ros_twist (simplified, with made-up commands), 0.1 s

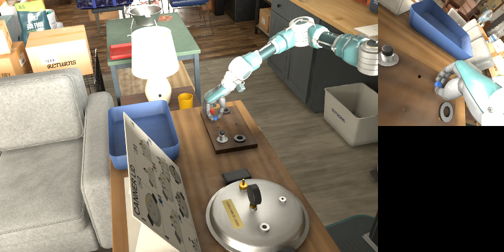R 520 -459 36, 0 0 -100, 96 -27 0, 12, tips 15 33 124, 24 59 126, 7 61 125, -10 40 64, -21 39 58. Base. Camera 988 662 829, -25 -79 -57, -94 34 -6

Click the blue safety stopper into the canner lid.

twist: {linear: {x: 0.002, y: 0.000, z: 0.026}, angular: {x: 0.00, y: 0.00, z: 0.00}}
gripper: {position: 0.000}
thumb: {thumb_x: 0.000, thumb_y: 0.000, thumb_z: 0.000}
index: {index_x: 0.000, index_y: 0.000, index_z: 0.000}
middle: {middle_x: 0.000, middle_y: 0.000, middle_z: 0.000}
ring: {ring_x: 0.000, ring_y: 0.000, ring_z: -0.017}
little: {little_x: 0.009, little_y: 0.000, little_z: -0.014}
cmd_vel: {linear: {x: 0.000, y: 0.000}, angular: {z: 0.00}}
